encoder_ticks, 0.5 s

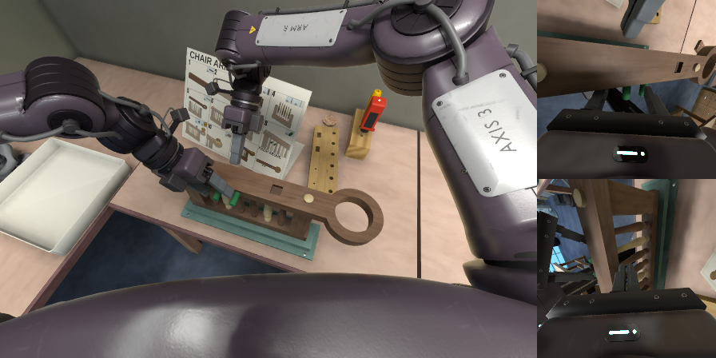R joints 106 -6 -125 59 -67 72 87, 448 64 244, -60 23 -77, 71 -28 -64, 2. L joints 111 62 -111 130 -55 22 142, 358 103 252, -10 -50 -86, -32 -81 50, 65. Torso joints 810. Base. Camera 124 0 685, 51 -2 -86, -4 -100 0
3253,1977,623,2718,1282,2868,3038,2,3307,2755,786,3526,1417,2294,3669,65,810,0,0,2048

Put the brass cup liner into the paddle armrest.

3254,1978,620,2719,1283,2870,3036,6,3308,2759,788,3530,1415,2296,3671,104,810,0,0,2048
